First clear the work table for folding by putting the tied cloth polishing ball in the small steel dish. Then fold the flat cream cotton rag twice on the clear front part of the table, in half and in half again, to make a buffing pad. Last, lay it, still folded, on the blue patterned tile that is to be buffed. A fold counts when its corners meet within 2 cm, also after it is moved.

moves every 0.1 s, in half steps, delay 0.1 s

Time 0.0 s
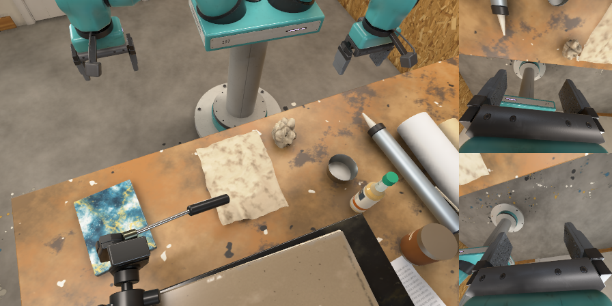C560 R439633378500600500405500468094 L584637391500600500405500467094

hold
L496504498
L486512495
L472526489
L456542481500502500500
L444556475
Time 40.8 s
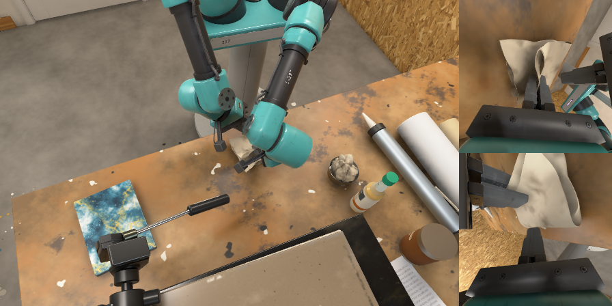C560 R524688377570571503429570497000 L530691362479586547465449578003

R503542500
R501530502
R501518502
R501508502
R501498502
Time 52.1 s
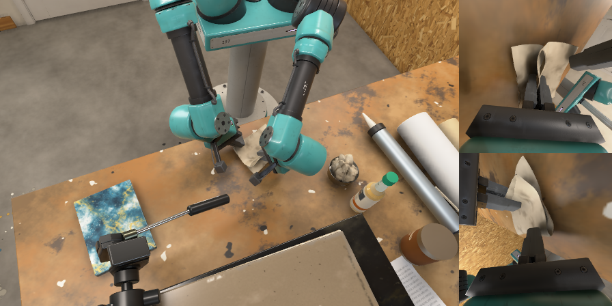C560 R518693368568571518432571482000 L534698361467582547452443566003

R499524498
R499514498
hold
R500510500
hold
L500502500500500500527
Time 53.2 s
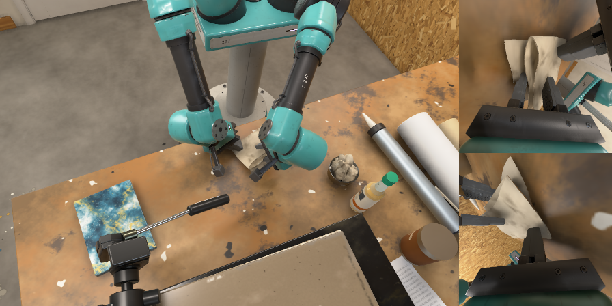C560 R517696368569570518432571482000 L534694361470586542450448569030

L506486485490500493500
R498502501501506502500 L507478482486500491500
R496492501501512502510 L509462478480500487500
R484474502501524502506 L507448482477500482500
R469454506500538500513 L504442492476500481500
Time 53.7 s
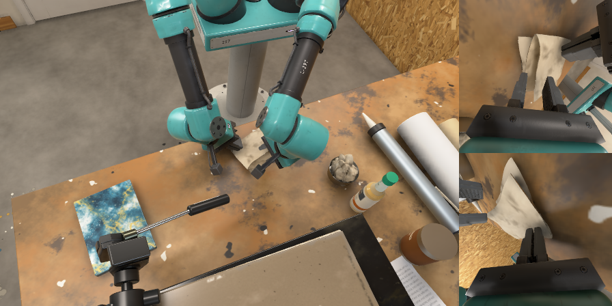C560 R516694368570570512431571489008 L536685356479594528445465576030

R445450514498548497500 L496454498478516487500
R424458522498550494526 L494482499484540495497
R404468530500550490500 L489502498487556500500
R398476534499550488521 L489506498488560501496
R399488536496548488500 L487506500490560503500
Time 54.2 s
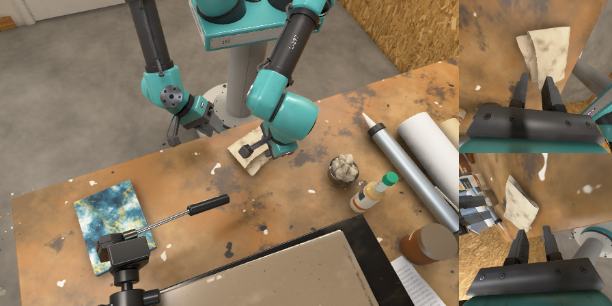C560 R497684374572566481436575517032 L535680355491598518471480594025

R408496537493546488517 L488504501491560502500
R418504537491542484500 L489504498490560500500
R417510540488542484514 L487504500488560501497
R423514538489538486500 L487506500488560501500
R434512532492534489504 L487504500490560503500
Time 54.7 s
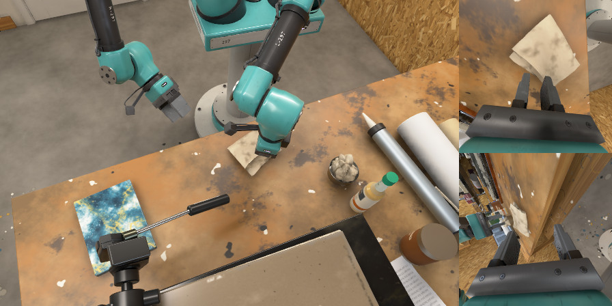C560 R473684384565554446458584533063 L531681355498599511527490596022

R448510524493526490500 L489506498491560502500
R468506517495516494500 L490506497490558500500
R483504508498508497500 L489512498490556500500
R495502504 L489516498491548502497
L492532499494534502500
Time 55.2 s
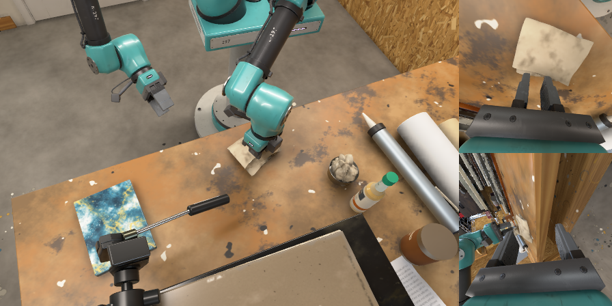C560 R463686389557547433469588535066 L528684355500600501576499565022

L496550501
L498556501
L500548500
L502536499
L500530500
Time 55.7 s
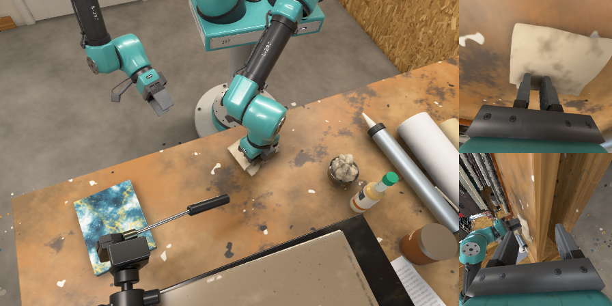C560 R463686389557547433469588535066 L527696355500600500580500560019

L500520500
hold
hold
hold
R503500500 L495502504500490500500
R508502501499502498500 L490502510500476500500
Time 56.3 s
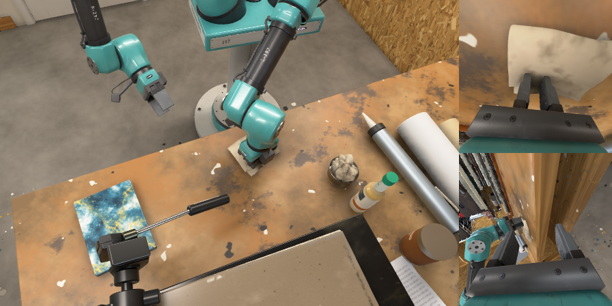C560 R463686389557547433469588535066 L527699355500600500579500561019

R515506504 L483502518500460500500
R521510504498504497500 L477502522500448500500
R530512507496504498500 L475502524500442500500
R537516509495506496500 L475504524500442500500
R546518511495506496500 L475504524500442500500
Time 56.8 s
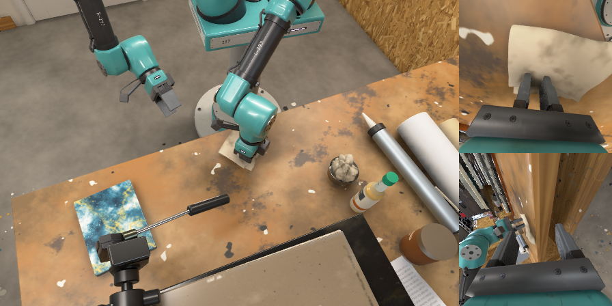C560 R470689390556544430473590534066 L522699360500600500542501591019

R550520513495506496500 L474504525502442499500
R551520511494506495500 L475504524501442502500
R548520511494508495500 L475504524501444502500
R546518511495508496500 L478504524500444500500
R540516510495506496500 L476504525500442500500
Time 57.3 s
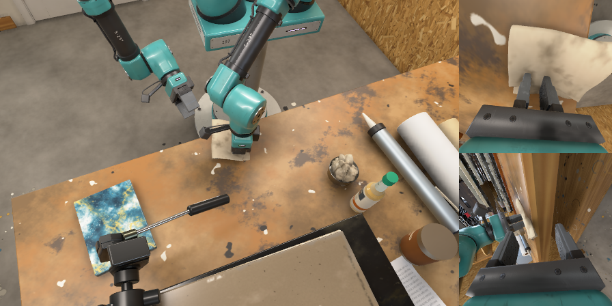C560 R482694393553538424478592531066 L516699366500600500495500600019

R534514509495504496500 L475504524501442502500
R525510506498504497500 L475504524503446500500
R518506504499502498500 L480504520502454499500
R511504502 L486504515500468500500
R506502501499500498500 L493504508500482500500
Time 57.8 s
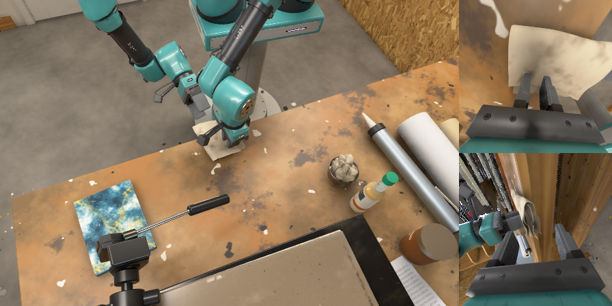C560 R490696395551535421481594529066 L510699372500600500447500585019

hold
hold
R506502491
R511506482
R520508470499500498500
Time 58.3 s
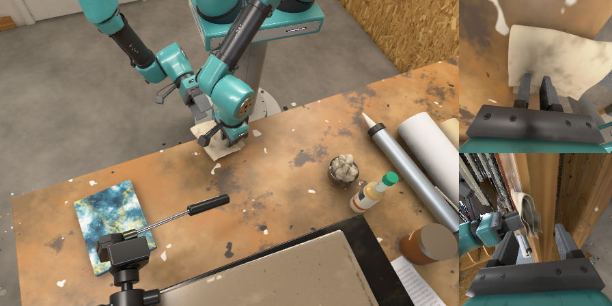C560 R491697394551534421481594529066 L510699372500600500445500584019

R527510460496500498500
R531512454
R527512457497500500500
R522508466
R516506478499500498460
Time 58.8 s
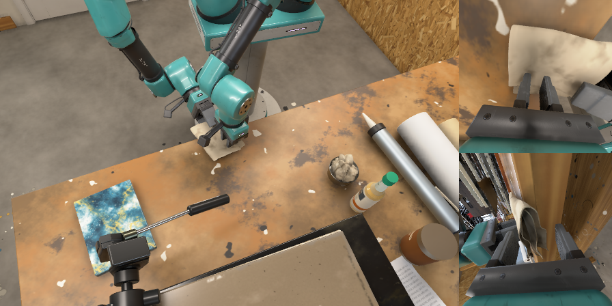C560 R498700382552532420482595526066 L509699372500600500445500584019

R508502487499500498460
R500500497500500500460
R498498501
R498498501
R498496501
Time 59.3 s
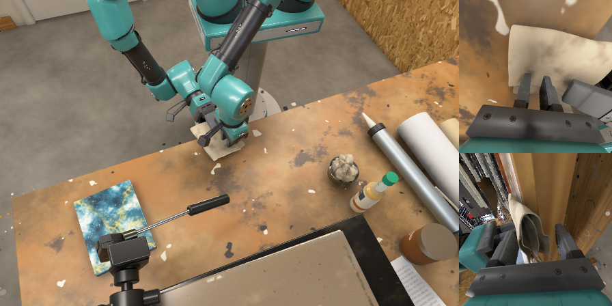C560 R499700381552531420483595526063 L509699372500600500445500584019

R500498503500500500460
R500498503500500500460
R498498501500500500460
R498498501
hold
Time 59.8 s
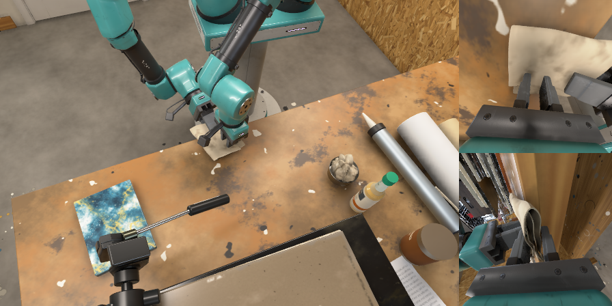C560 R499699381552531420483595526018 L509699372500600500445500584019

L498492501
R500502503 L500478500
L503450500
R500506500 L509426506
R499496496 L533420517
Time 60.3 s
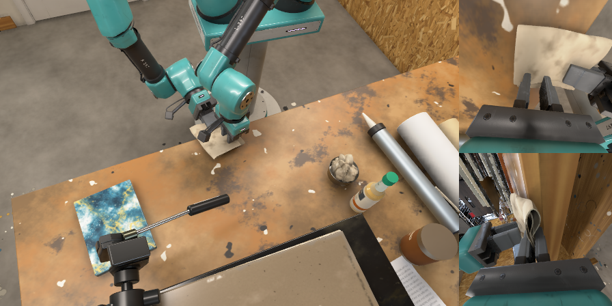C560 R499698382552530420483595525005 L510691372500600500445500584019

R499480488 L560426533
R494456479503500500500 L584438545
R491434472503500500500 L594448552
R486422465504500502500 L595454553
R483418460 L597456555
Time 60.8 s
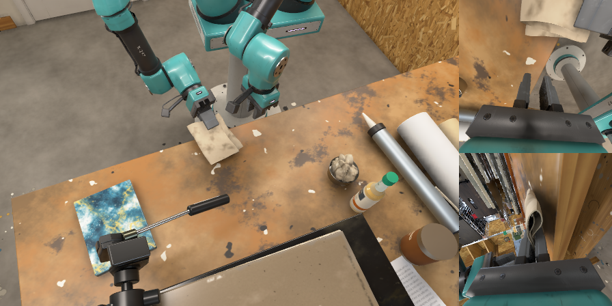C560 R497687377552532421483595527005 L529674383500600499445500584019

R471426452501502502500 L585460549
R458436441502502503500 L572466539
R443454431 L548478527
R432470423503502500500 L530488517
R424484419503502500500 L513494508
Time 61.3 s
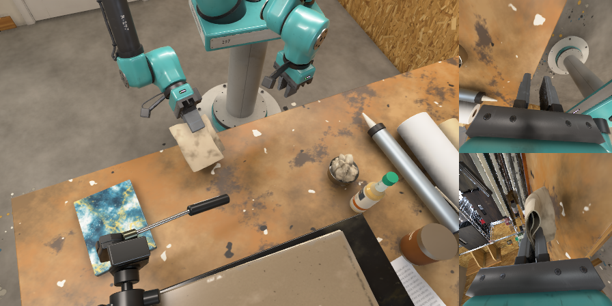C560 R484670359551535421481594530005 L548665394500600500445500584019

R423492421502502503500
R421498419502502503500
R421496419 L500500500
R423496421503504500500
R423496421504504502500
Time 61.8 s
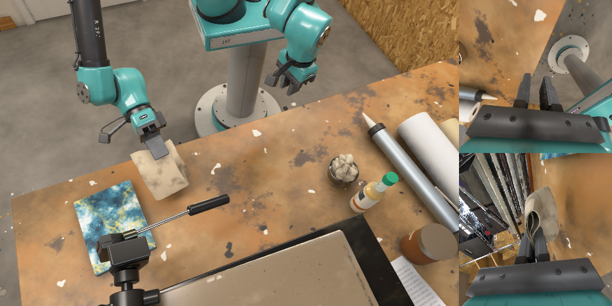C560 R463668337549538422480593532005 L549665394500600500445500584019

R423498418
R425498421501502502500
R433498428501502502500
R440496437501502502500
R460500457501502502500
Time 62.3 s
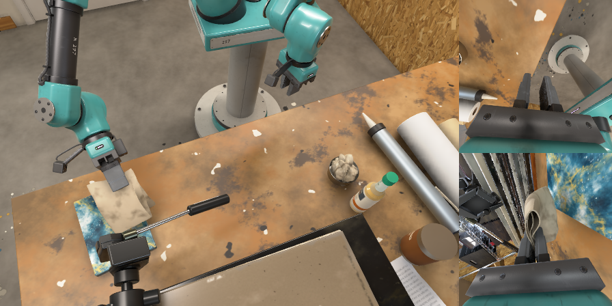C560 R445667318548540422479592534005 L549665394500600500445500584019

R476500475
R489500488
hold
hold
R503502500
hold
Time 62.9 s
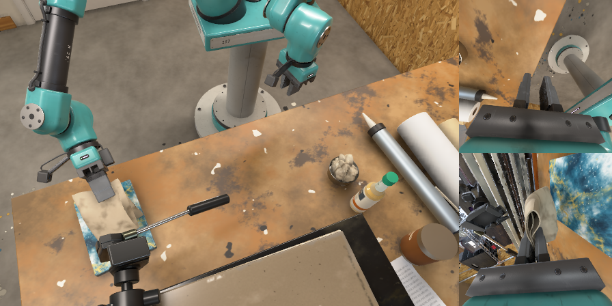C560 R440667313547540422479591535005 L549665394500600500445500584019

hold
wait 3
R502506493
R505514484
R508526471499500498500
R507532467
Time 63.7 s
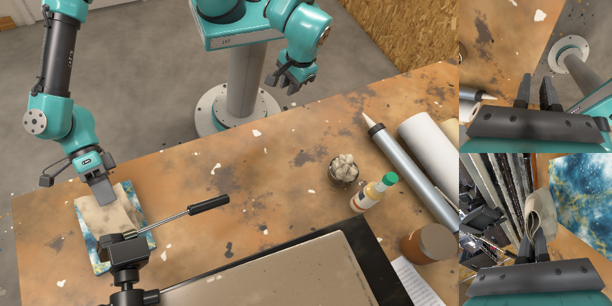C560 R441669311547540422479591535005 L549665394500600500445500584019

R499538486501500502500
R490538507505500504500
R484538522508500504500
R485536526509500506500
R486534525510500507500
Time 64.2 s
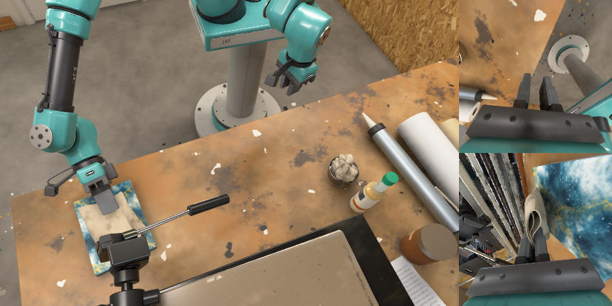C560 R439680310547544423477590538005 L549665394500600500445500584019

R488530521512500506500
R490526517512500506500
R491520512506500505514
R497506502502500503500
R502494496501500502523
